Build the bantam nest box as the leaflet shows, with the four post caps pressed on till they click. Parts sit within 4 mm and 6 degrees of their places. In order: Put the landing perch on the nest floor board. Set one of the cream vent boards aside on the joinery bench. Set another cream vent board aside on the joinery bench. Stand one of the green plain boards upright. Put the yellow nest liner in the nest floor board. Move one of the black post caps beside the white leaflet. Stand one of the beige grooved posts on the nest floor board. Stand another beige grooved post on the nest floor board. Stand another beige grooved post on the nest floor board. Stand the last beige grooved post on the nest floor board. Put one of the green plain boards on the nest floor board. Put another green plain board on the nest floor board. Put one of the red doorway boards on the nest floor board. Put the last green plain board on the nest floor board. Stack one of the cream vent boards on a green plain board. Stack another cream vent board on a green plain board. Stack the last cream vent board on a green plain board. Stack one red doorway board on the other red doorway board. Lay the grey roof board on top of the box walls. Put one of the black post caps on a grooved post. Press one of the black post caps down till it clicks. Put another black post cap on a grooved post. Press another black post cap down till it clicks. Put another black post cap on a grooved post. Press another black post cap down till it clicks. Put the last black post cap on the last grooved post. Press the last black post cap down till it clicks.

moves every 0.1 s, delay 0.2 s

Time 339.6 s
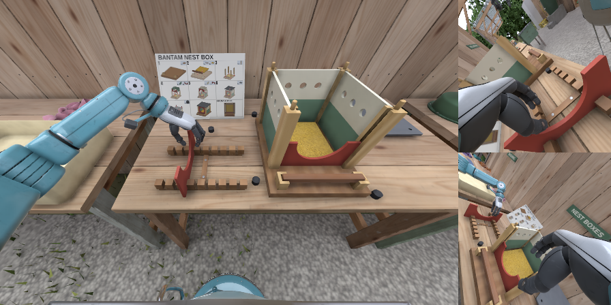C547 R603529300486597521446475580058t515510624i523583626m506583625e639536221 L469595347506600503400506500033t515477624i524429625m507429625e406560290 E500548

L497512500
L499504500500500500500
hold
hold
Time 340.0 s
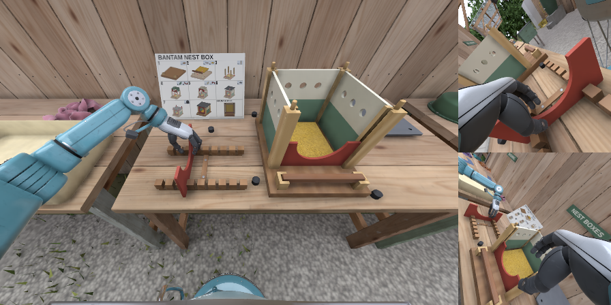C547 R603529300486597521446475580058t515510624i523583626m506583625e639536221 L465603346506600500400506500033t515477624i524429625m507429625e405564288 E500548

L500500500
L500501500
L500506500
L501512499
L501517499
L501518500500499500500e501504498
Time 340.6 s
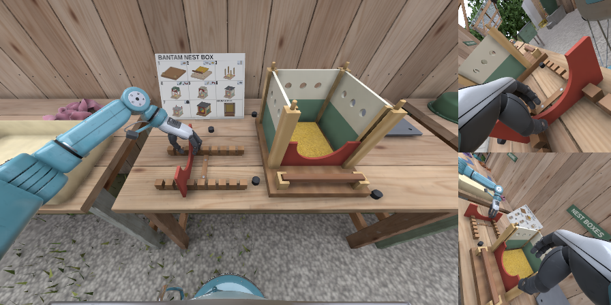C547 R603529300486597521446475580058t515510624i523583626m506583625e639536221 L465604347506600500400506500033t515477624i524429625m507429625e405564288 E500548

L501517500
L501513500
L501508499
hold
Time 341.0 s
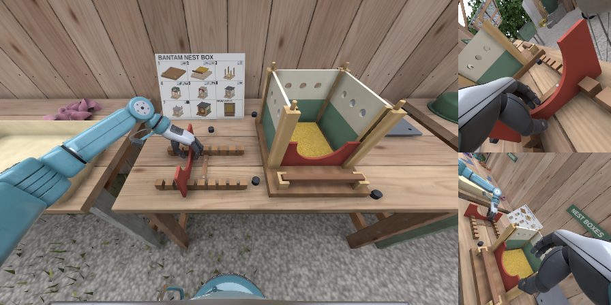C547 R603529300486597521446475580058t515510624i523583626m506583625e639536221 L466611346506600500400506499033t515477624i524429625m507429625e406566287 E500548

hold
hold
Lt500494500i500505500m500505500
Lt500488500i500511500m500510500
Lt500488500i500512500m500511500
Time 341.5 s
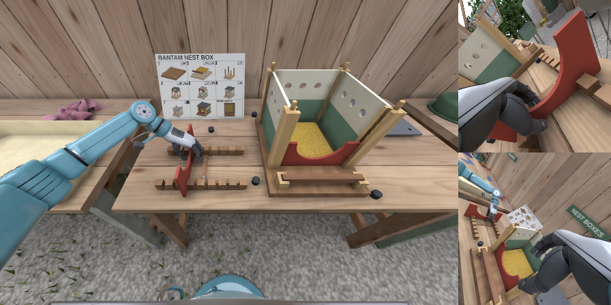C547 R603529300486597521446475580058t515510624i523583626m506583625e639536221 L466613346506600500400506499033t515477624i524429625m507429625e406567287 E500548

Lt500495500i500503500m500505500
Lt500493498i499504499m499503499
Lt500499500i500503500m500502500
Lt500498500i500502500m500501500
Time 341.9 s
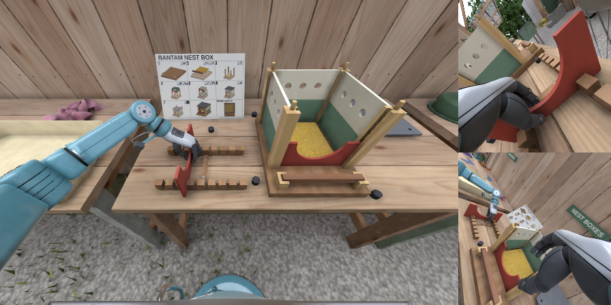C547 R603529300486597521446475580058t515510624i523583626m506583625e639536221 L466613346506600500400506499011t515466624i524440626m507439625e406567287 E500548

Lt501489496i499505498m500505498
Lt502479491i498510495m499509495
Lt503477490i498511495m499510495
Li498512495m499510495
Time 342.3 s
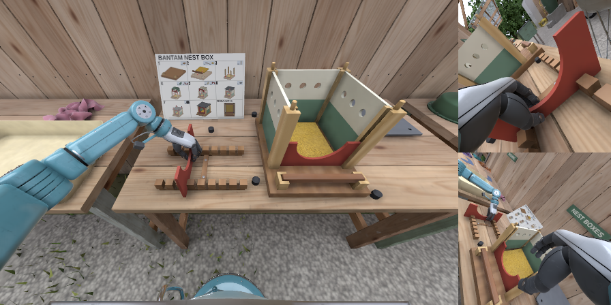C547 R603529300486597521446475580058t515510624i523583626m506583625e639536221 L466613346506600500400506499006t515463624i524442625m507441624e406567287 E500548

Lm499510496
L500496500
L500490500
L500481501
L500473500
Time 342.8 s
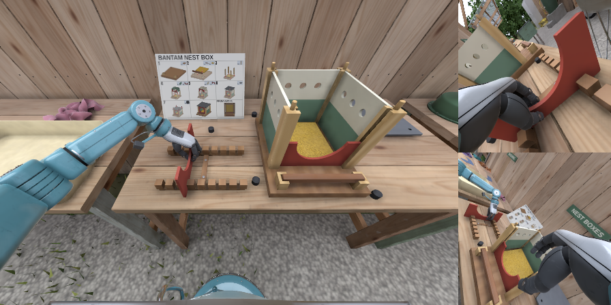C547 R603529300486597521446475580058t515510624i523583626m506583625e639536221 L466613346506600500400506499003t515461623i524443624m506443624e406567287 E500548

L500466500
L500462500
L500460501
L500460500
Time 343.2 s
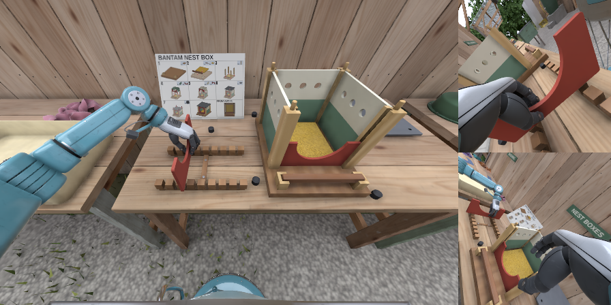C547 R603529300486597521446475580058t515510624i523583626m506583625e639536221 L466601346506600501400506499003t515461623i524443624m505443624e405563288 E500548

L500465500
L500472500
L501482500e500489504
hold
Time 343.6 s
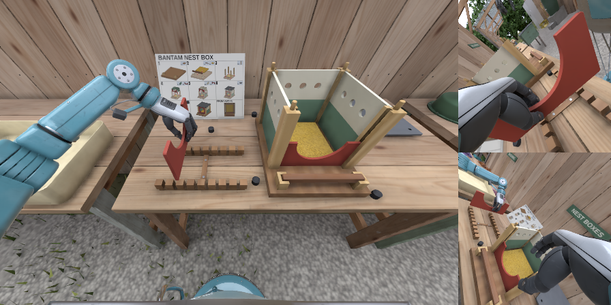C547 R603529300486597521446475580058t515510624i523583626m506583625e639536221 L466585346506600501400506499003t515461623i524443624m505443624e404557290 E500548

hold
L500500500
hold
R499500501t500503500i500498500m500497500 L500498500
R491501504499501503500t500509500i500492500m500491500 L500488500
R480503508497503506500t500512500i500489500m500488500 L500477500499500499500t502478490
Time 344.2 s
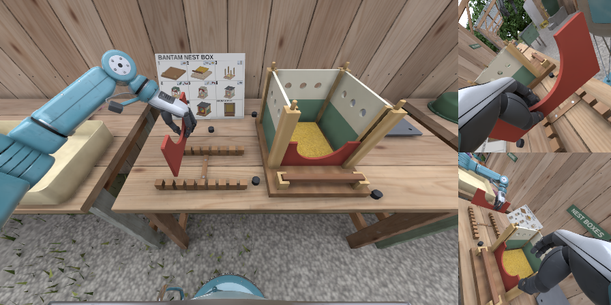C547 R603529300486597521446475580058t515510624i523583626m506583625e639536221 L466582346506600500400506499003t515461623i524443624m505443624e404554291 E500548

R468505513495504509500t500503500i500499500m500499500 L501465500495498496500
R459506517494505511500t501509499i500496499m500496499 L502460500492496492500
R454508520494506513500t500502500i500496500m500497500 L503467500490494490500
R453508520494506514500t501500500i500498500m500499500 L504480500488493488500
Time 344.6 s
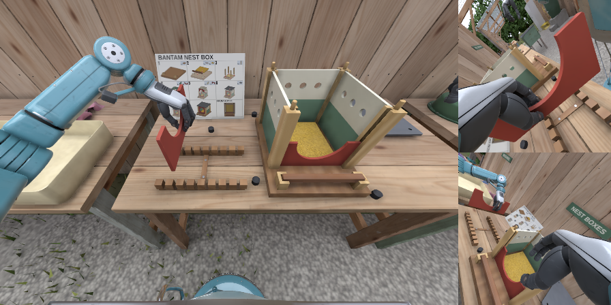C547 R596530303480596518450474583040t515519624i523575626m506574626e640535224 L467573346508600498400508498003t515461623i524443624m505443624e405551292 E500548

R453508520493506514500t500506499i500496499m500496499 L505490500487493487500
R452507520493507514500t500501500i500499500m500499500 L505495500487493487500
R452507520494507514500t500505499i500496499m500497499 L504499500487493487500
R452508520494506514500t500498501i500500501m500500501 L504499500487493487500
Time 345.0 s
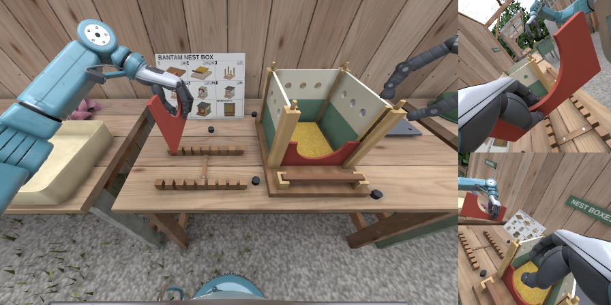C547 R576533311463592511462475589035t515522624i523572625m506572625e639533234 L469563346526595484404523486003t515461623i524443624m505442624e407549293 E500548

R453508520494506514500e493496535 L504500500487493487500
R453508520494507514500i500501500e491495534 L504500499487493488500
R453507519494507514500t500499500 L504501499487493488500e495512493
R452508519493506514500 L504501499488493487500
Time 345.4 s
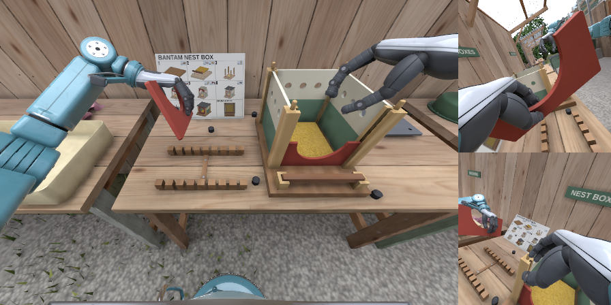C547 R555536319446584506476478594032t515524624i524570626m506570625e637532249 L472562345545584470412537471003t515461623i524443624m505442624e407555292 E500548

R452508520493506514500 L505501499488492487500
R453509520493507514500 L505501499487492487500
R453508519494507514500 L505501498487493487500t502479491m500511495
R453508518494507514500 L505501498487493487500
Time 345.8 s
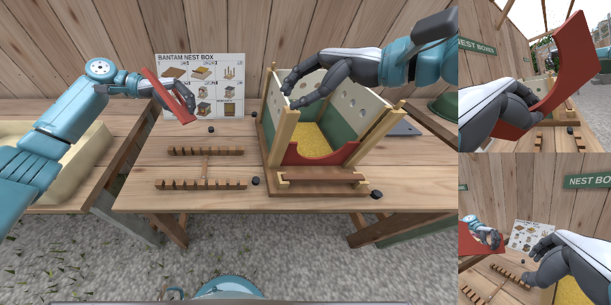C547 R534539327431573504488484598033t515523624i523570625m506571626e630531265 L474562344563568462423545454003t515461623i524443624m505442624e405561289 E500548

R455510517494506513500 L505502498487493487500
R457510516495506511500 L504502498487493487500
R460511513496505509500e470513528 L505502498488493487500
R463512510497504507500 L505503498488493487500
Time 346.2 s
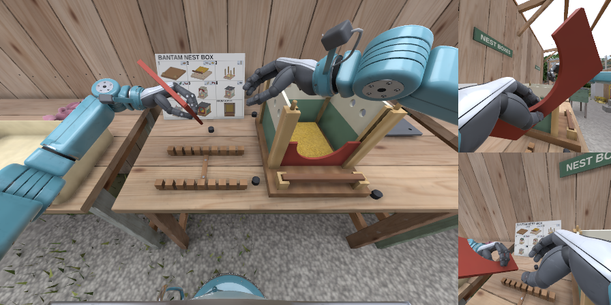C547 R514542335419558504499492600033t515523624i523570625m506571626e619535281 L477562344578547458438548438003t515461623i524443624m506442624e404569284 E500548

R470512506 L506503498487493487500
R478511503499501502500 L506503497487493487500
R489506502 L506504497487493488500
R496502500 L506504497487493488500
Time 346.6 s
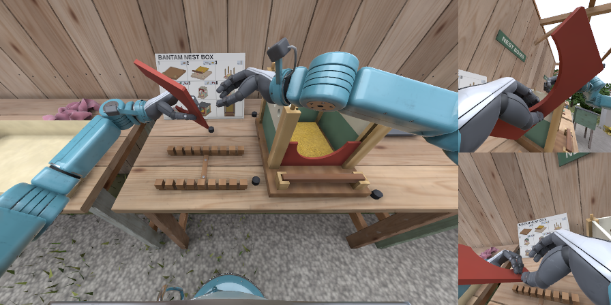C547 R498547339414550506505497600033t515523624i523570625m506571626e607540291 L479562343589524460454545424003t515461623i524443624m506442624e403577278 E500548

R500500500 L506504497488493487500e507523481
L506504497488493487500e510524480
L507504497487493487500e513525479
L507504497487493487500e513524479
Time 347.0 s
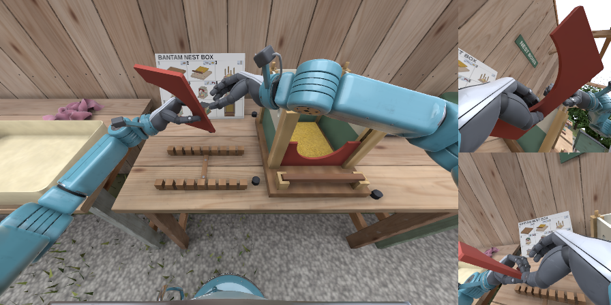C547 R495548340413550506505497600033t515523624i523570625m506571626e604542293 L482563342595500468470537412003t515461623i524443624m506442624e404586271 E500548

L507504496487493487500
L507503496488493487500
L507503496488493488500e516519479
L507504497487493488500e519519478
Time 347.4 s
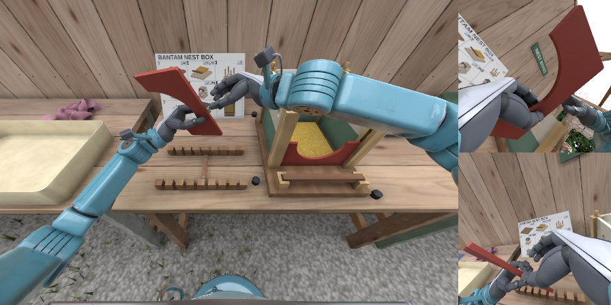C547 R495548340413550506505498600033t515523624i523570625m506571626e604542293 L485563341595477480485524404003t515461623i524443624m506442624e409595263 E500548

L507504496487493487500e517516479
L507503496488493488500e515513482
L506502497491494491500e512510486
L504501498494496493500
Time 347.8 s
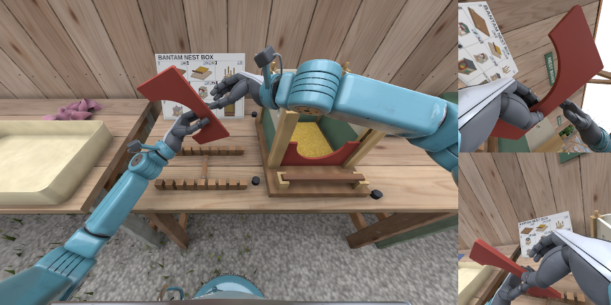C547 R495548340413550506505497600033t515523624i523570625m506571626e604542293 L487564340591458496499507400003t515461623i524443624m506442624e416603254 E500548

hold
L501500500499500499500
hold
Lt503479490i497511496m499512493
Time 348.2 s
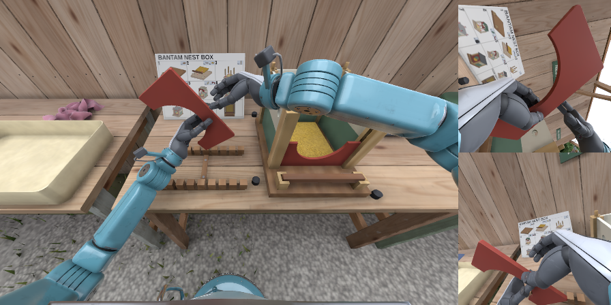C547 R495548340413550506505498600033t515523624i523570625m506571626e604542293 L489564340586449506505497400003t515461623i524443624m506442624e421606249 E500548

hold
R497501499501499499500
R492502498503499496500
R486504499504499494500
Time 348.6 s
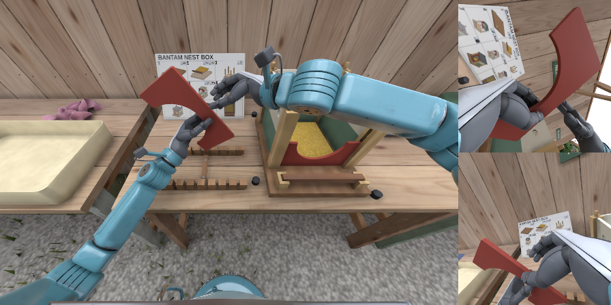C547 R495548340413550506505497600033t515523624i523570625m506571626e604542293 L489564340586448506505497400003t515461623i523443624m506443624e420606250 E500548

R482506499504498494500
R481509499503498495500
R483510500
R488508501501500499500e489501505
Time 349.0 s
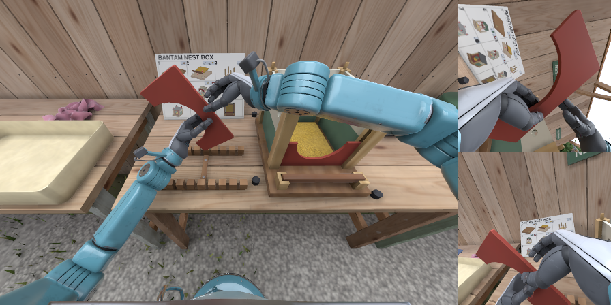C547 R490550339417555507503493600033t515523624i523570625m506571626e599541296 L489564340586449506505497400003t515461623i523443625m506443623e420606250 E500548

hold
R499500500
hold
Rt500506500i500496501m500494500
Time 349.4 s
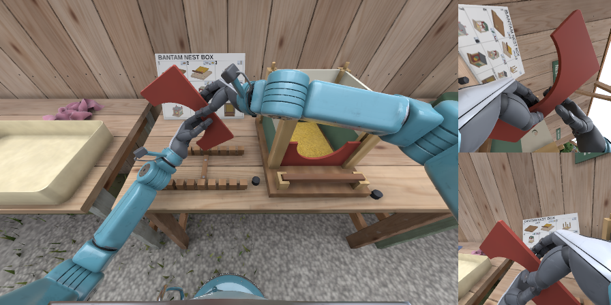C547 R485554339418557507502491600033t515523624i523570625m506571626e595542298 L489564340586449506505497400003t515461623i523443625m506443623e421606250 E500548

Rt500512500i500490501m500488500
Rt500512500i500488500m500487500
Rt500503499i500497499m500498499
Rt501511497i499493498m500494497
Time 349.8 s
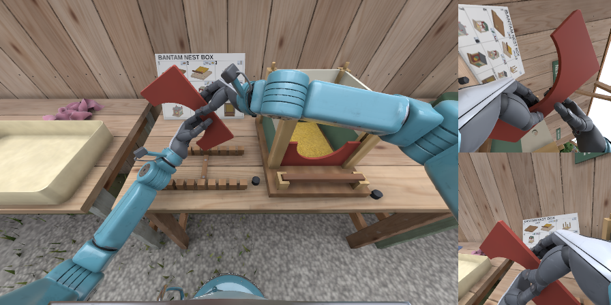C547 R485553339418557507502491600018t515530625i524564626m506562626e595542298 L489564340586449506505497400003t515461623i523443625m506443623e420606250 E500548

Rt502518494i499491497m499491496
Rt502523491i498487496m499488495
hold
Rt502520492i498489496m499489495
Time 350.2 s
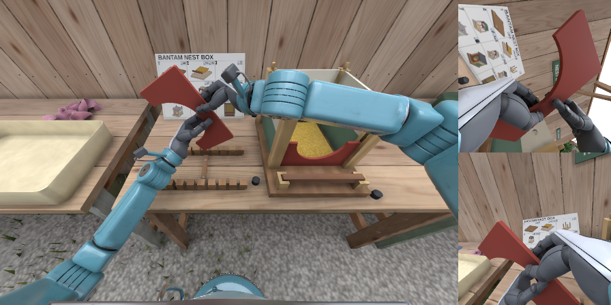C547 R485553339418557507502491600004t516538623i523558625m506557625e595542298 L489564340586449506505497400003t515462623i523444624m506443623e420606250 E500548

hold
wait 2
Lt501489496i499505498m500505497
Lt500499500i500501500m500501500
Lt500501500i500499500m500499500
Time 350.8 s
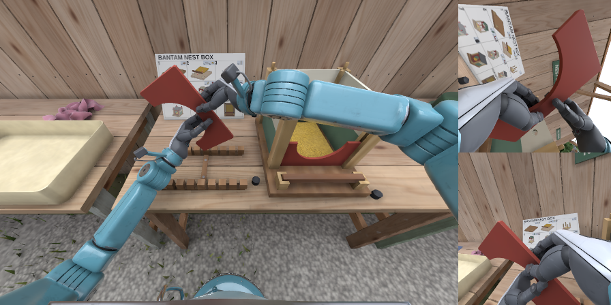C547 R485553339418557507502491600003t516539623i523558625m505557625e595542298 L489564340586449506505497400003t515462623i523444624m506443623e420606250 E500548

Lt500501500i500498500m500498500
Lt500501500i500498500m500498500
Lt500502500i500497500m500497500
Lt501507500i500495500m500495500
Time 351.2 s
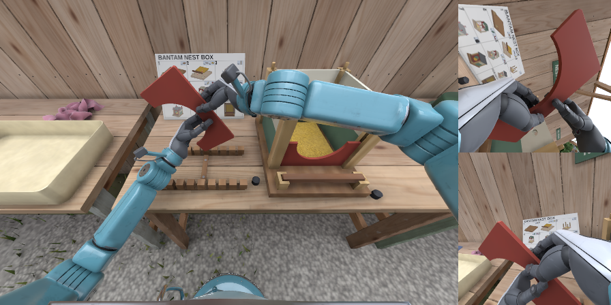C547 R485553339418557507502491600003t516539623i523558625m505557625e595542298 L489564340586449506505497400008t514464623i523442625m506441624e420606250 E500548

Lt501507500i501495500m500495501
Lt501505501i501496501
hold
Lm501499501
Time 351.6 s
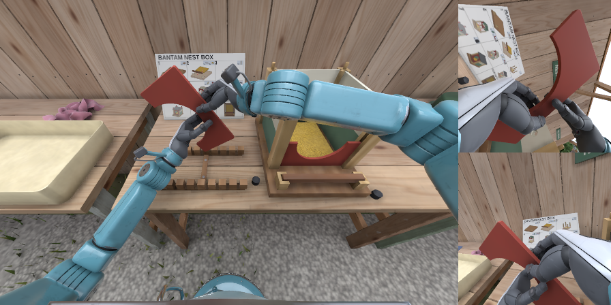C547 R485554339418557507502491600003t516539623i523558625m505557625e595542298 L489564340586449506505497400019t515471623i523436625m506436624e420606250 E500548

Li500499500
L497502499
L493505499
L492505499
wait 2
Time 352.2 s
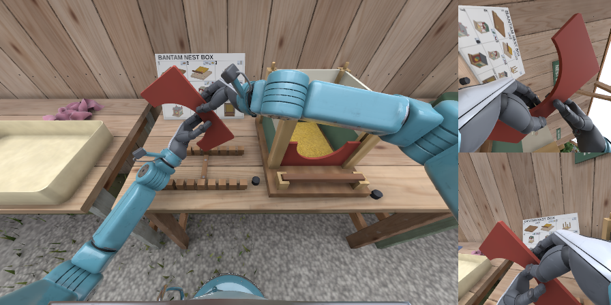C547 R485553339418557507502491600003t516539623i523558625m505557625e595542298 L488565340586449506505497400022t515472624i524434625m507435625e420606249 E500548

L500500500
hold
R500498500 L498501500i500501500
R500490499500500499500t501520492 L490506499
R499478500500500498500 L480510498500500501500
